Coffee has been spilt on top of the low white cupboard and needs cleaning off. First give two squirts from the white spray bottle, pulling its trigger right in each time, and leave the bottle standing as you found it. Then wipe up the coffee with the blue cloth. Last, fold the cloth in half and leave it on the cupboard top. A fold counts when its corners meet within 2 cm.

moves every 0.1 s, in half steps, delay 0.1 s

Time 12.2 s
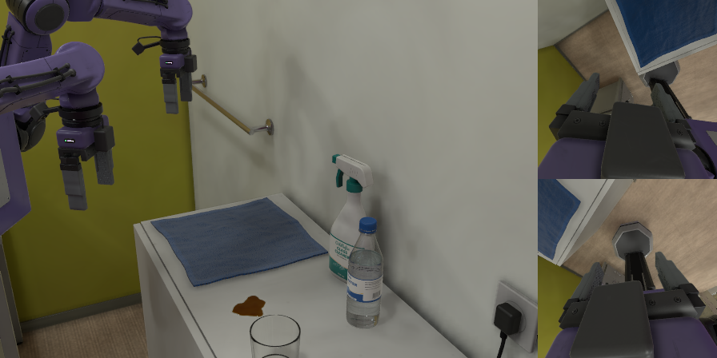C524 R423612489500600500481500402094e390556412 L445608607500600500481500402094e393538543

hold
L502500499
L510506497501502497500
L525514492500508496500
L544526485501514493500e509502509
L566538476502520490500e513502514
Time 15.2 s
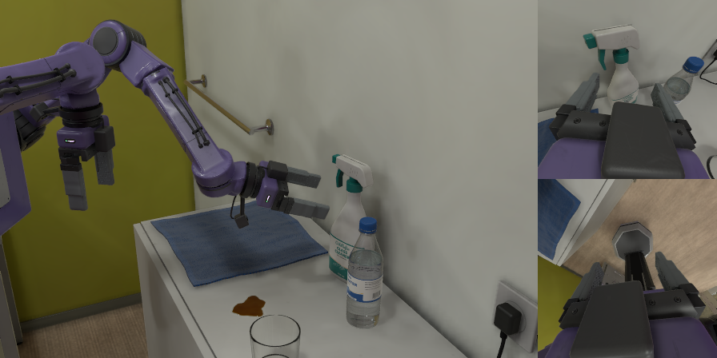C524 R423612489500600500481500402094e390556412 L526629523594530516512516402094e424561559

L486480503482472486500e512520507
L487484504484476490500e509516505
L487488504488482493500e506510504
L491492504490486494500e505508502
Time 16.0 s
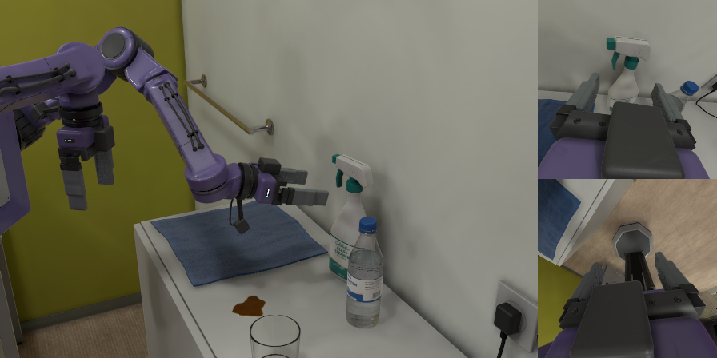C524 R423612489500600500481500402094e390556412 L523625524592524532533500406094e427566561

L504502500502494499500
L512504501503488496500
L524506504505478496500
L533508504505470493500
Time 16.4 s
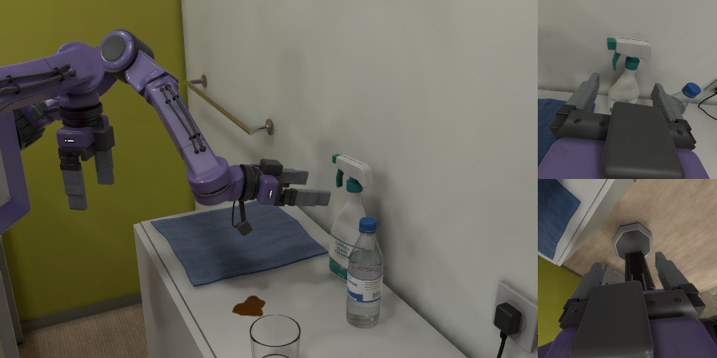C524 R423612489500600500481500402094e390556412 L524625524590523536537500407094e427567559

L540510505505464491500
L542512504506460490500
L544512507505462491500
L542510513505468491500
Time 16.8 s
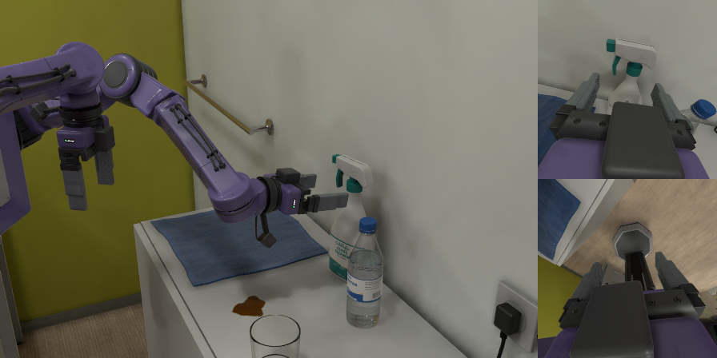C524 R423612489500600500481500402094e390556412 L531627525582517555555501417094e430576547

L543510524502478495500
L545510532
L546508540502496499500
L547508541
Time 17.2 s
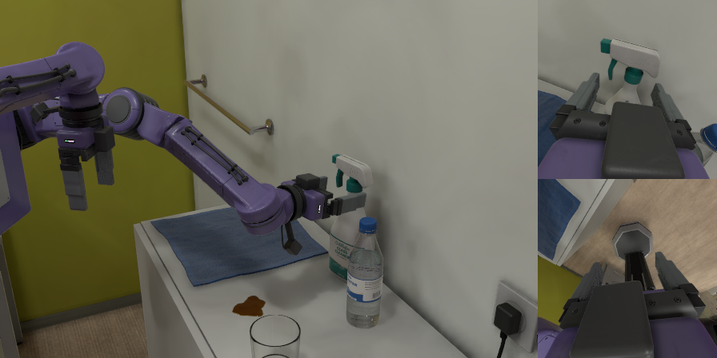C524 R423612489500600500481500402094e390556412 L538629529575515565566500425094e432590538

L542508540
L536506533
L522504523
hold
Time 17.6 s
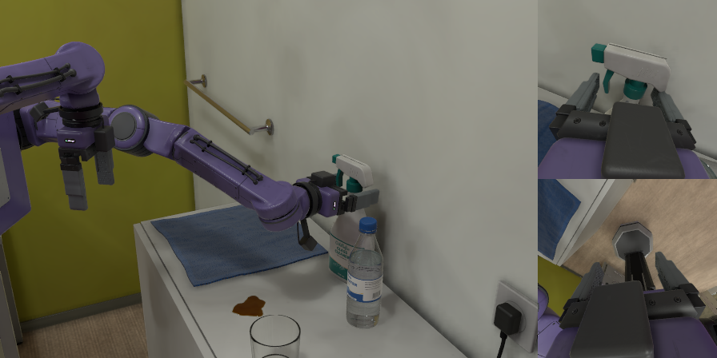C524 R424612489500600500481500402094e390556412 L545630535574514565566500425094e433599538

hold
L500500500
hold
hold
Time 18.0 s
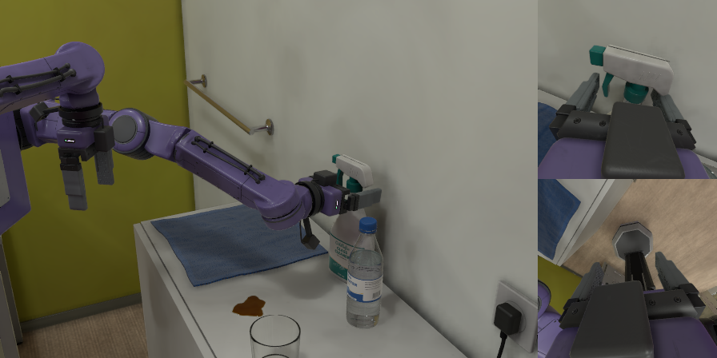C524 R423612489500600500481500402094e390556412 L546630536575514565566500425094e433601538

hold
L500500500500500500460
L500500500500500500460
L500500500500500500460
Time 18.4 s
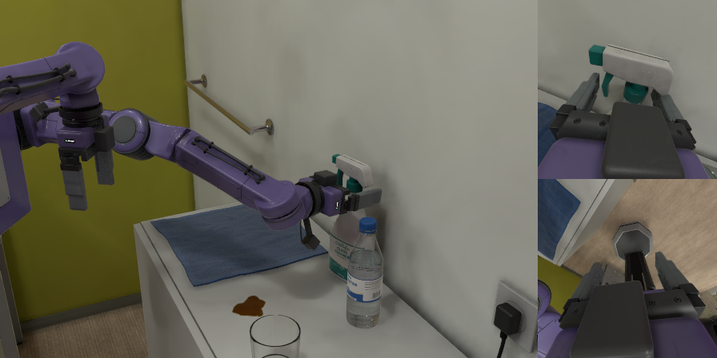C524 R423612489500600500481500402094e390556412 L546630536575514565566500425079e433601538

L500500500500500500472
hold
hold
hold
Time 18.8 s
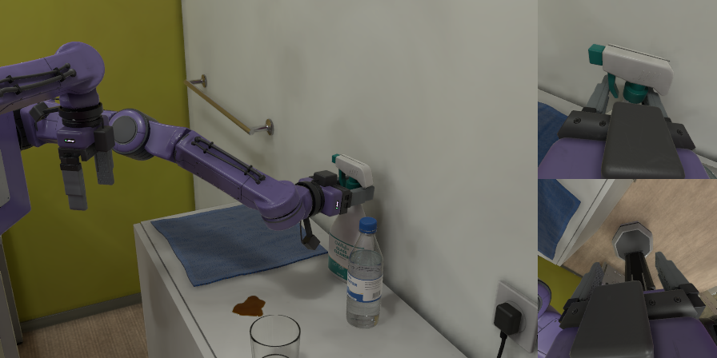C524 R423612489500600500481500402094e390556412 L546630536575514565566500425056e433601538

hold
L500498500500500500514
hold
hold
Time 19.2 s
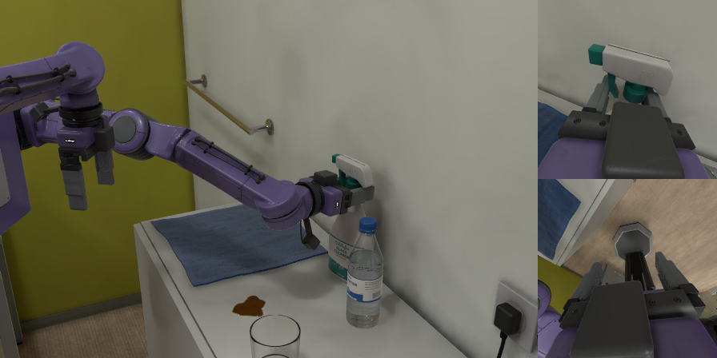C524 R423612489500600500481500402094e390556412 L546630536575514565566500424070e433601538

hold
hold
hold
hold
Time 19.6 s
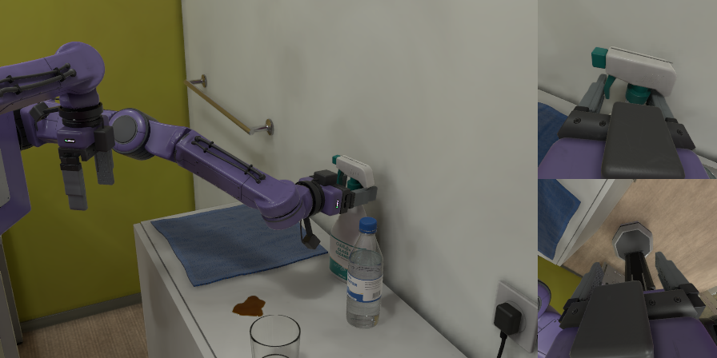C524 R423612489500600500481500402094e390556412 L546630536575514565566500425070e433601538

L499500498
hold
L500500496
hold
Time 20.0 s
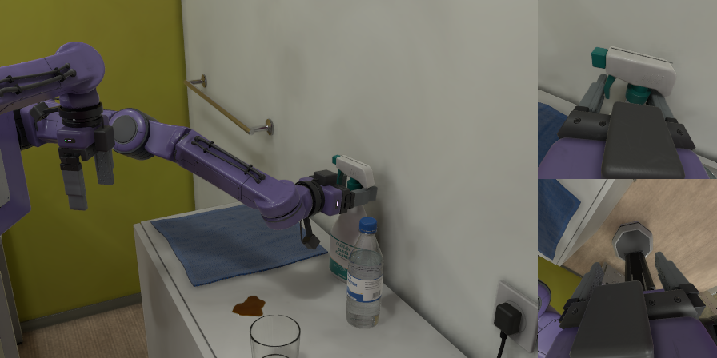C524 R423612489500600500481500402094e390556412 L546630536575514565566500425070e433601538

hold
hold
L500500500500500500467
hold
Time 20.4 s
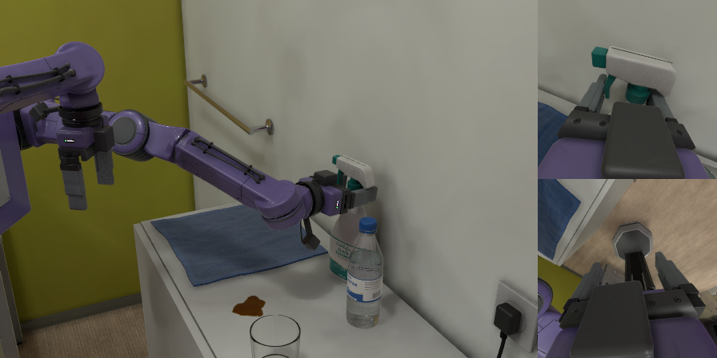C524 R423612489500600500481500402094e390556412 L546630536575514565566500425069e433602538

hold
hold
L500500500
hold
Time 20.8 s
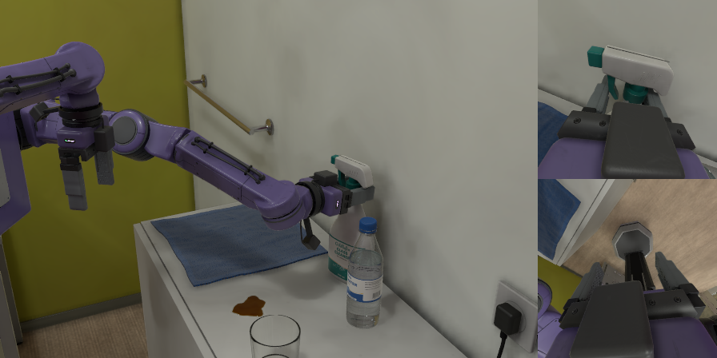C524 R423612489500600500481500402094e390556412 L546630536575514565566499424056e433601538

hold
hold
hold
hold
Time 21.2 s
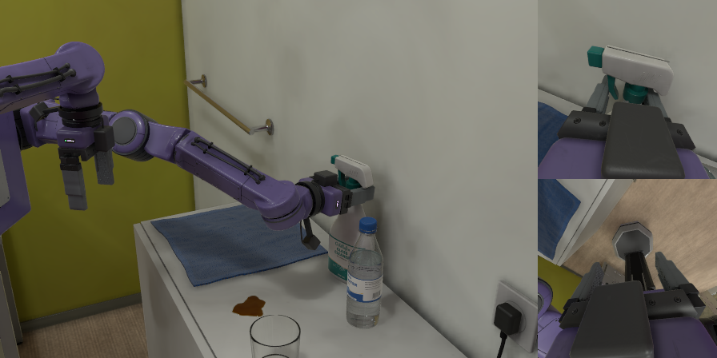C524 R423612489500600500481500402094e390556412 L546630536575514565566499424056e433602538

L501500502
hold
L499500503
hold
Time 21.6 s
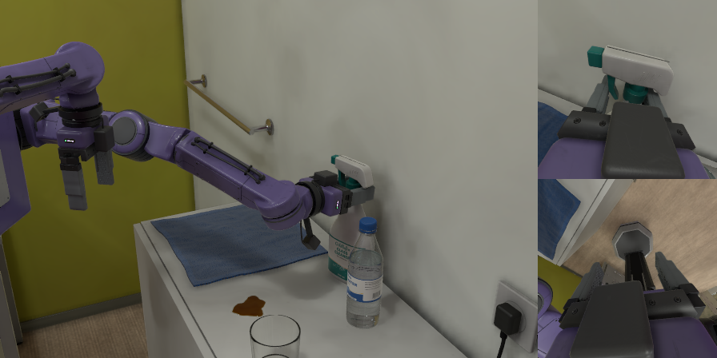C524 R423612489500600500481500402094e390556412 L546630536575514565566499424056e433602538

hold
hold
R498500501500500500460 L501500502501500502531
R498500501500500500460
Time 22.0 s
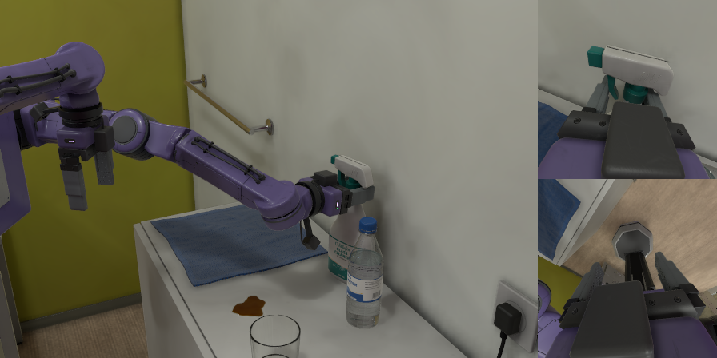C524 R423612489500600500481500402089e390556412 L546630536575514565566499424056e433601538

R500500500500500500461
hold
hold
hold
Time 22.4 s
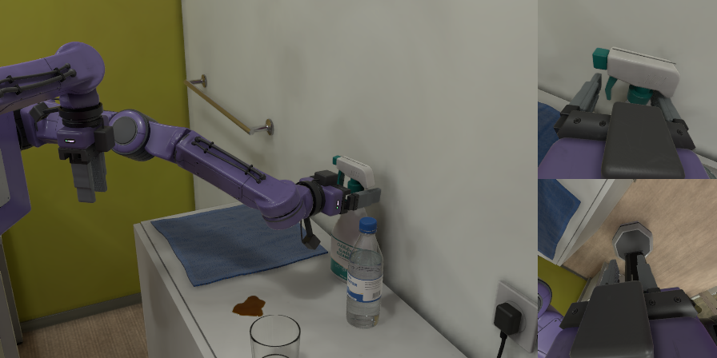C524 R424612489500600500481500402034e390556412 L546630536575515565566500424087e433601538

L496498497
R504506505500498496500 L485496487
R511516508501494493500 L470494475
R519532515500490487500 L449490456
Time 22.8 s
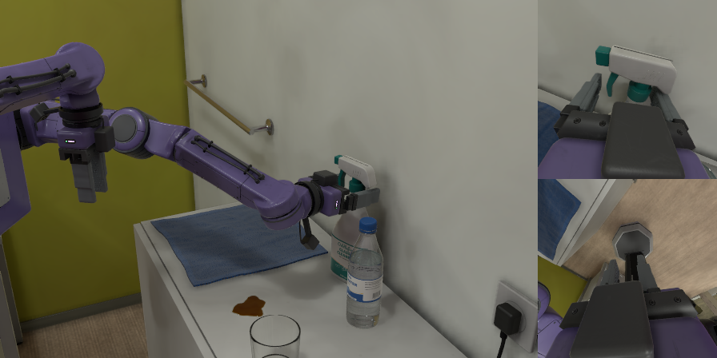C524 R424612490501600500482500402034e390556412 L545630535575514565565500424087e433600538

R528544520502484481500 L432488444
R535556525501482475500 L423494449497504504500
R539562530502478472500 L421504467494510510500
R543566532501478470500 L433520509491518518500
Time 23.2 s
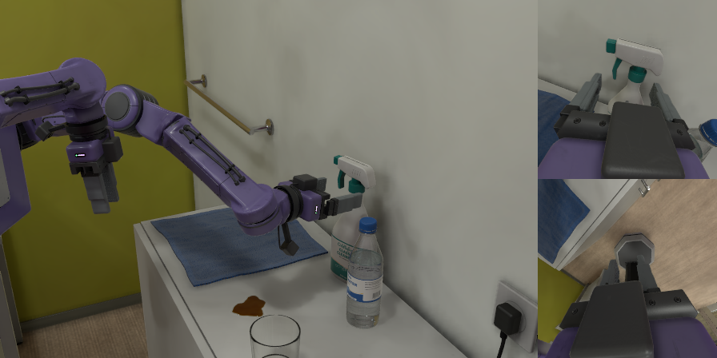C524 R429620493512599501490502400034e392558414 L534629527576515564564500423087e432589538

R544568534501476470500 L445534543487526524500
R544568536503478470500 L455544567484530530500
R544568536503476470500 L459550571482532531500
R546568535503476470500 L461552570482530531500e482472645
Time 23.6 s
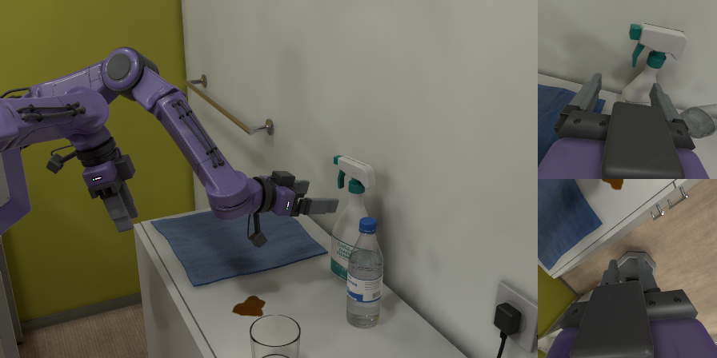C524 R436631498528596504504503400034e397561417 L525634533581530551552503415087e430574552

R547570537503476470500 L464552567483530533500e477488643
R552574541501476470500 L467554565481528534500
R555576549502474472500 L475556563482526536500
R560576553502474477500 L485564561481522538500
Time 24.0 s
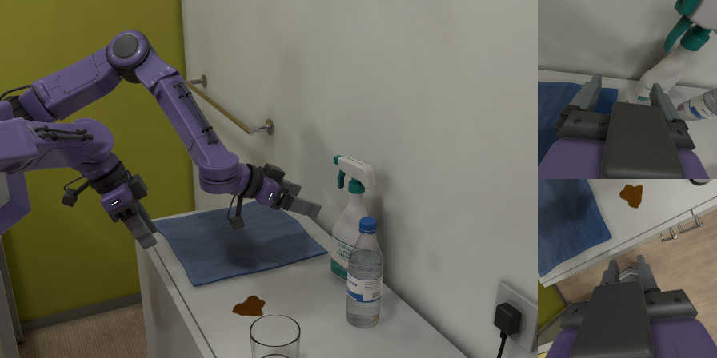C524 R444643505543590510518502402034e401566421 L519643545581549533536502407087e427570576

R562574554502476481500 L496566555482518540500
R563572556503478487500 L509568545483512542500
R562568559501480493500 L520570537485508543500
R559562556501482497500 L528570531487504542500
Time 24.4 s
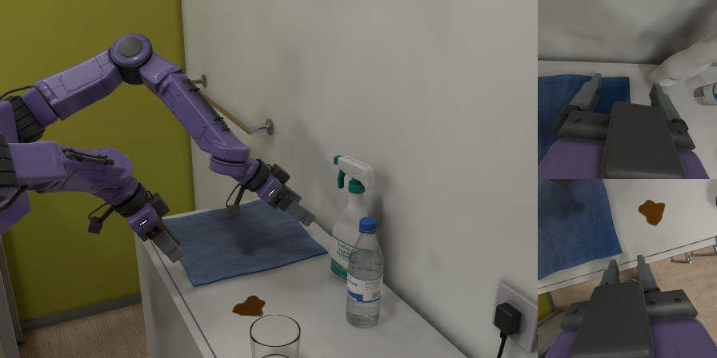C524 R455656514549585517532500405034e407574429 L519654554569570519526500404087e424575590

R554554551501484497500 L531566527488502539500
R542542540502488499500 L526552521490500534500
R529528528502490499500 L518538514493500526500
R516516514 L510520506
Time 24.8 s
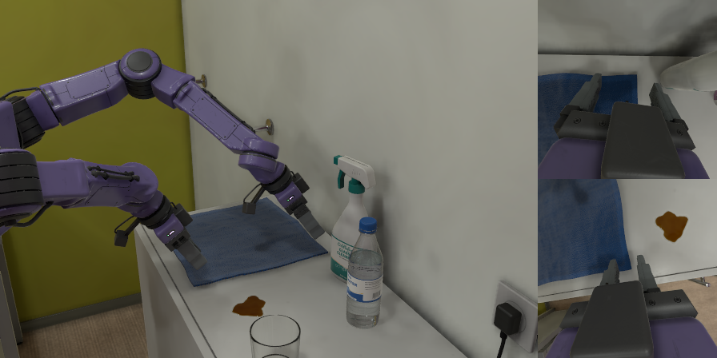C524 R463665522548585521540500408034e411583437 L524664558552584514526500403087e428583588

L503508501
hold
hold
hold
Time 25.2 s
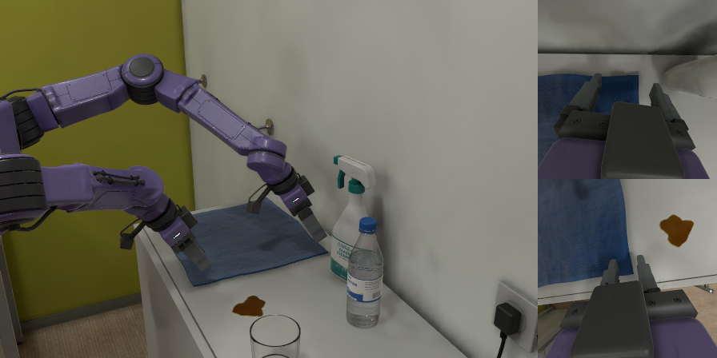C524 R465666523548585523542500409034e411586439 L525666559548587513525500403087e430585587

hold
R500512500 L507512492500500500460
R500524500 L516524483500500500460
R500540500 L524540477500500500460
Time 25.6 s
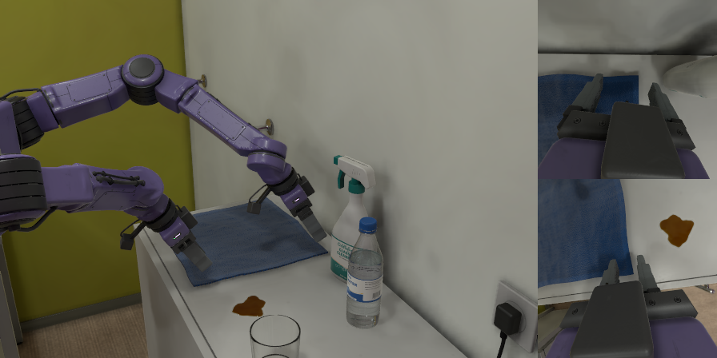C524 R465667523548585522542500409034e411586439 L525667558549586513525500403067e430586586

R500546500 L530546474500500500482
R500544500 L523546480
R498538501 L514538487
R498532501 L505532493
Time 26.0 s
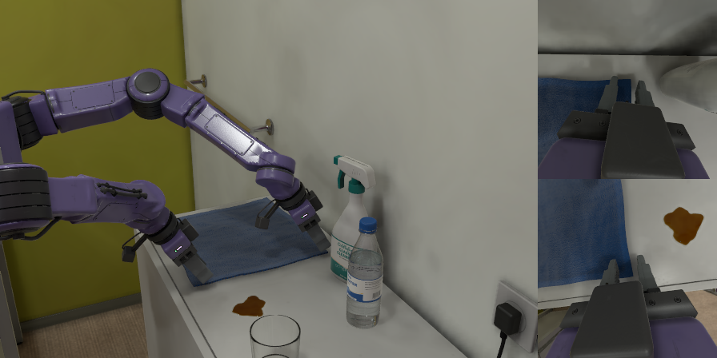C524 R465674523548585522542500409034e412590440 L530675554548587513525500403033e433592580

R498528501 L501528497
R500520500 L499520498
R499512498
hold
